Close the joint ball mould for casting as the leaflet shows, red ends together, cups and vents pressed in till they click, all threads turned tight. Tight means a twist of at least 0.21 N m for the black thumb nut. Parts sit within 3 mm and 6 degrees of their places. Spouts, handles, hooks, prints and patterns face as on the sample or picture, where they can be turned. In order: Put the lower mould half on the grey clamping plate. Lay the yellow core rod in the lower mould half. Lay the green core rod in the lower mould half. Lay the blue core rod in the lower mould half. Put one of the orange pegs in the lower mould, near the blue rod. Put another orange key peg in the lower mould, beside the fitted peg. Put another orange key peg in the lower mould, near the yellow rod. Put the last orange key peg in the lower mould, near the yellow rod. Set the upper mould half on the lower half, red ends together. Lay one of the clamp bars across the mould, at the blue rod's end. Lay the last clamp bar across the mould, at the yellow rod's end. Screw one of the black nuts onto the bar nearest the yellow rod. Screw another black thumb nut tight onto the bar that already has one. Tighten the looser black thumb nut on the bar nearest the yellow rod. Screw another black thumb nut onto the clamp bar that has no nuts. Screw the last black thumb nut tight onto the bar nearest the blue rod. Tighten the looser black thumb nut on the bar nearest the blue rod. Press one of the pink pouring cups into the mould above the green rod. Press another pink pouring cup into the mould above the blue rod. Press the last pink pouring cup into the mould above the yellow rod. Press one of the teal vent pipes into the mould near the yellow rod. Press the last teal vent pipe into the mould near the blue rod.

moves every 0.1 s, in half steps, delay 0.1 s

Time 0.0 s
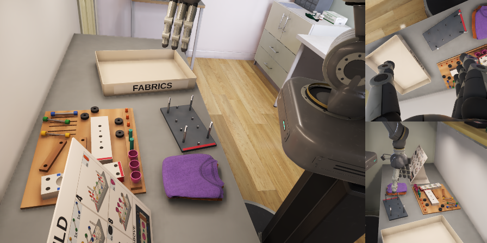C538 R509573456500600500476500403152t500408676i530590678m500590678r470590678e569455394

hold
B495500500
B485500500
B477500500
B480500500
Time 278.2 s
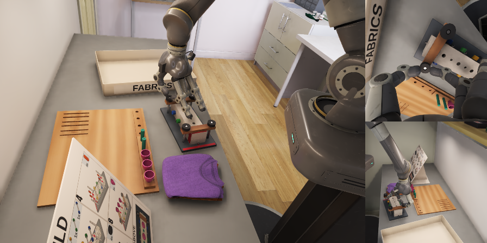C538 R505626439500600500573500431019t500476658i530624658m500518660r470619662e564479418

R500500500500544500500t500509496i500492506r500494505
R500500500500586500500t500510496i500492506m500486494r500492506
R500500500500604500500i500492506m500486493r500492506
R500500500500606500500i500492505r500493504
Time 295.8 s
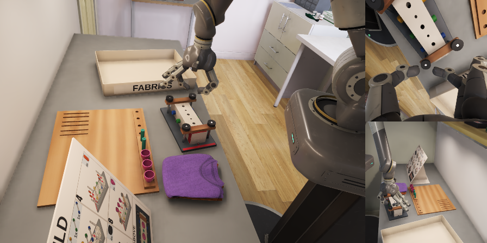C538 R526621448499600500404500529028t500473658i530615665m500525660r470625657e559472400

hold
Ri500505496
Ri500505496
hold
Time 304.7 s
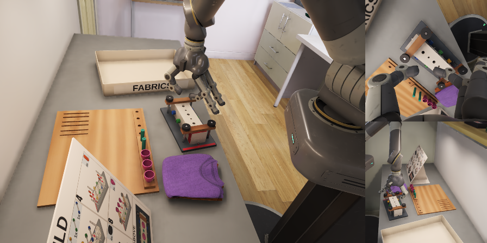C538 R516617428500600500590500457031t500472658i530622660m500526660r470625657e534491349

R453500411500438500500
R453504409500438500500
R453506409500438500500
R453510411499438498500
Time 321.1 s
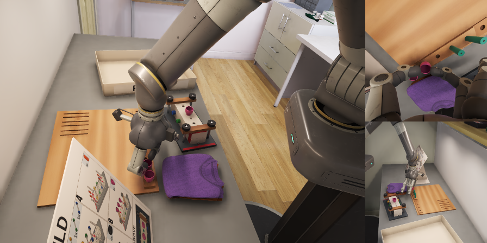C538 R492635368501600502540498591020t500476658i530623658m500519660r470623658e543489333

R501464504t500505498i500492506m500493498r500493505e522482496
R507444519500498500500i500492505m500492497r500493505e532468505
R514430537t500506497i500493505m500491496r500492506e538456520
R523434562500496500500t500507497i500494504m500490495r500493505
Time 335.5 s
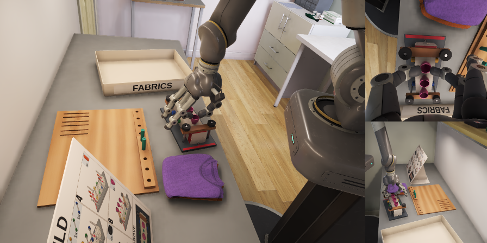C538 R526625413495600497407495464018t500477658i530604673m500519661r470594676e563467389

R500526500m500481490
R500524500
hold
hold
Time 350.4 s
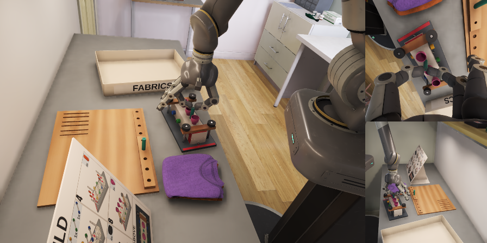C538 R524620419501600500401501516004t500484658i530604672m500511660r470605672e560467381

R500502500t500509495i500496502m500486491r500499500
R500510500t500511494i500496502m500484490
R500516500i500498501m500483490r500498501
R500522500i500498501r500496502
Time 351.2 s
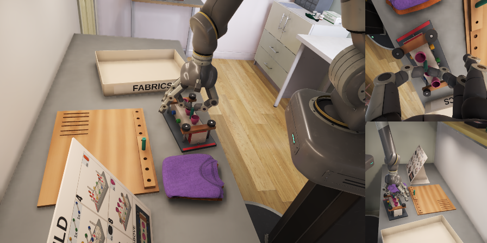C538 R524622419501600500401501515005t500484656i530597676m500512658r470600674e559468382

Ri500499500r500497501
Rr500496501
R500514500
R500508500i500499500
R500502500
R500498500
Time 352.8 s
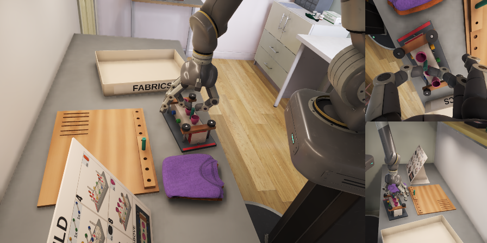C538 R524621419501600500401501515010t500481658i530595676m500514660r470594676e560468382

Ri500520489r500522488
Ri500519487r500517490
Ri500512491r500512492
Ri500509493r500509493
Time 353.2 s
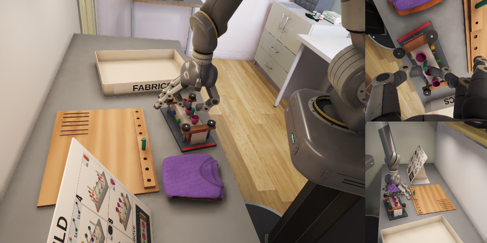C538 R524621419501600500401501515015t500479658i530617663m500518660r470616664e560468382

R500498500r500507494
R499492498t500501500
R497480497500502500500i500501499
R482474486500504500500
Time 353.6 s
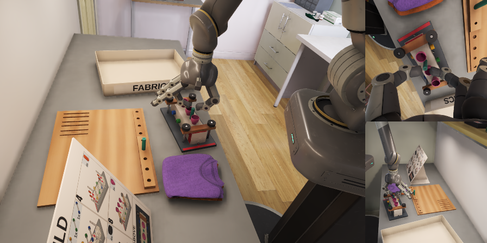C538 R524620419501600500401501515015t500479658i530624657m500518660r470624658e560467381

R455476461500508500500
R432484440500514500500
R423494433500516500500
R422500431500516500500
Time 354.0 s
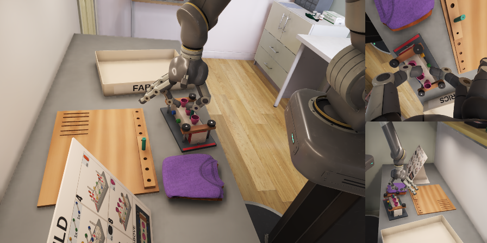C538 R513615409501600500403501523014t500480658i530625657m500518660r470624657e561467375

R421504432501514502500
R423512433501514502500
R429518437499514503500e458530458
R440524448499512503500e462530463
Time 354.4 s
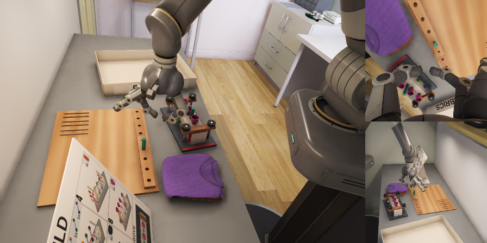C538 R496617394501600500406501534014t500480658i530625657m500518660r470624657e553471366

R455530461501508502500e465528477
R474530476501504502500e472522489
R488524490499502503500e482514498
R497514499
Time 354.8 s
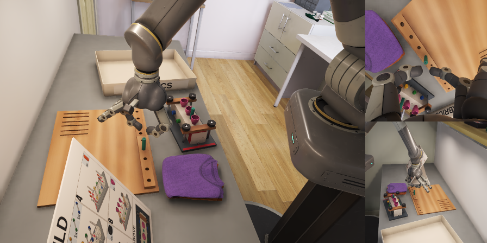C538 R487623386501600501408500539014t500480658i530625657m500518660r470624657e545478360

R503506501
hold
hold
R500500500
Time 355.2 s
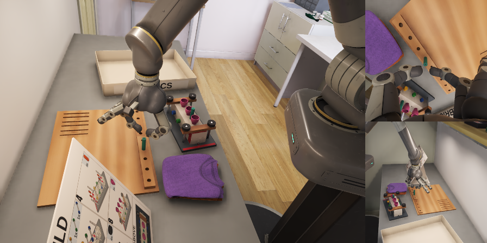C538 R487624387500600500408500540014t500480658i530625657m500518660r470624657e544479360

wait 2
R500510500
R501518502
R501524502500502500500
R500524500
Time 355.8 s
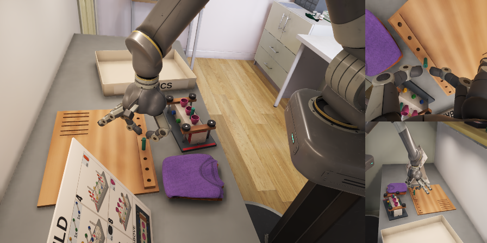C538 R487627387500600500408500540014t500480658i530625657m500518660r470624657e542480360

R500518500
R500510500
R500504500
hold
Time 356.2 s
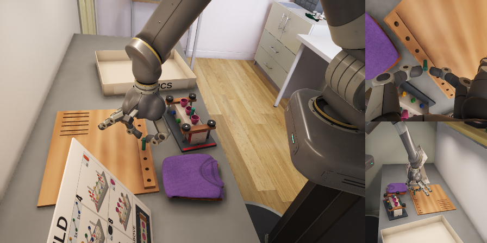C538 R487631387500600500409500540014t500480658i530625657m500518660r470624657e540482361

hold
Rt500505500m500495500
hold
Rm500495500
Rt500504500m500495500
Rt500504500m500495500
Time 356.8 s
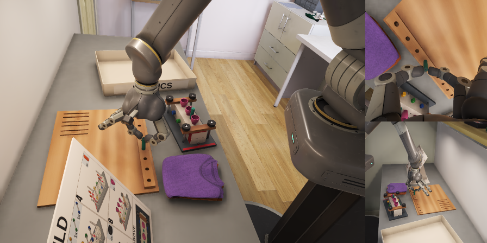C538 R487631387500600500409500540006t500484658i530625657m500514660r470624657e540482361

Rt500500499i500499501m500497498
Rt500502497i500495504m500495496r500495504
Ri500493506r500493506
R500492500t500505497i500493506m500494497r500493506
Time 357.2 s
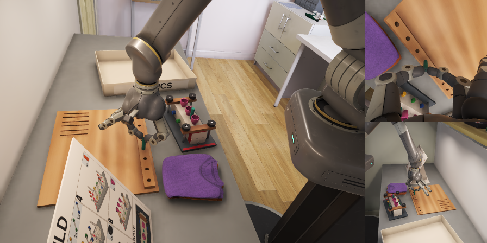C538 R487631387500600500409500540005t500484658i530624658m500512660r470624658e540482361

R501474502i500492506m500493498r500492506
R508452510i500492506m500492497r500492506
R521432526t500506497i500493505m500491496r500492505
R536430549i500492505r500492505
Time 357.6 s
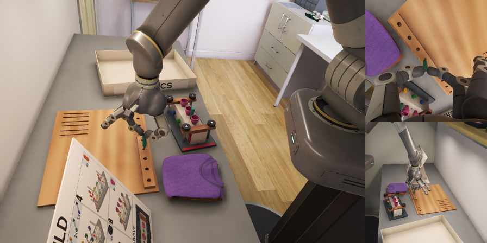C538 R488625387500600500408500540004t500484658i530614665m500512661r470614665e544479361

R549444567499500498500t500507496i500493504m500490494r500492505
R556462579i500493504m500489494r500492505
R562474584i500492504r500492505
R564482585i500492505r500493504
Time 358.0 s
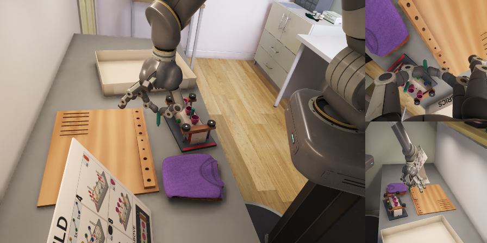C538 R498612401500600500408500540004t500484658i530606671m500512661r470605671e555470367

R563490587i500492504
R560498584
R558504579r500498501
R548512565i500498501r500498501
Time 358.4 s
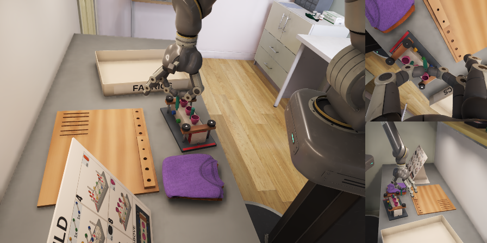C538 R512610420500600500408500540004t500484658i530597675m500512661r470599675e561467377

R534524545e484512521
R518530525
R506526511
R503514501
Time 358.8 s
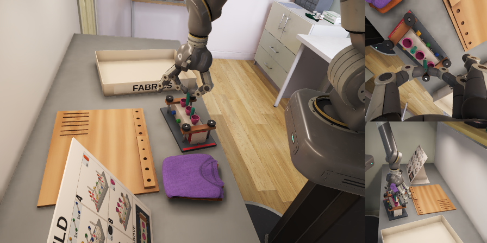C538 R520615431500600500408500540004t500484658i530595676m500512661r470597676e559469382

R502506499
R499502498
hold
hold
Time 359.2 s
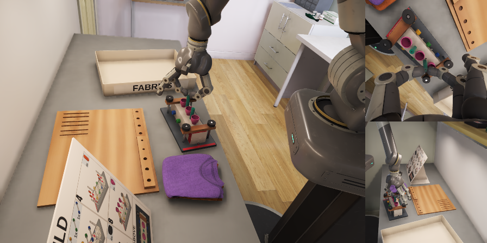C538 R520617431500600500408500540004t500484658i530595676m500512661r470597676e557469383

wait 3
R500500500503500501500
R501502497504500505500
R501502497505500507500
R501504497504500505500
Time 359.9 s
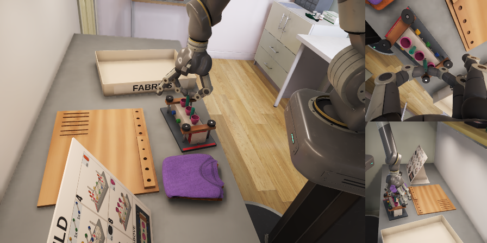C538 R520617431499600502408498540004t500484658i530595676m500512661r470597676e558469383

R501510497503500503500
R499514498
R500514500
R500510500
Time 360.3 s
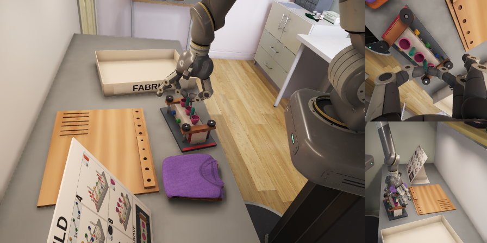C538 R520619430496600504409495540004t500484658i530595676m500512661r470597676e558469383

hold
hold
R500500500
hold
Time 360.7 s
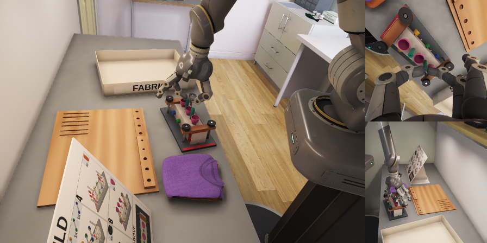C538 R520620430496600504409495540004t500484658i530595676m500512661r470597676e557470383

R500502500t500509495m500486492
R500508500t500511494m500483489
R500514500m500482489r500499500
R500518500
R500524500r500499500
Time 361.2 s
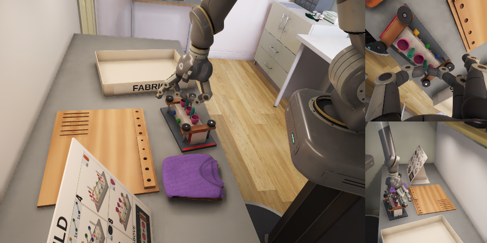C538 R520621430496600504409494540005t500485658i530595676m500512660r470596676e557470384

Rr500499500
R501522497500500500500
hold
hold
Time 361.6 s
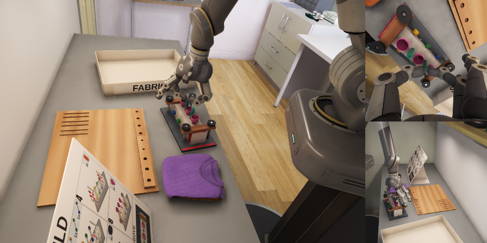C538 R520622430495600505409494540005t500484657i530595676m500513659r470595676e556470385

R500510500
R500502500
R500498500
R500496500
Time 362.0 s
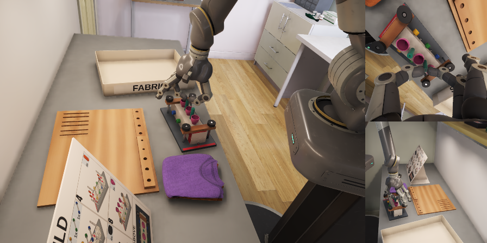C538 R520621430496600504409494540005t500484658i530595676m500512660r470595676e557470384

hold
Rt500512493
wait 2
Rt500506497m500490495
R500498500t500499500m500499500
Rt500498500m500501500
Rt500497500m500503500
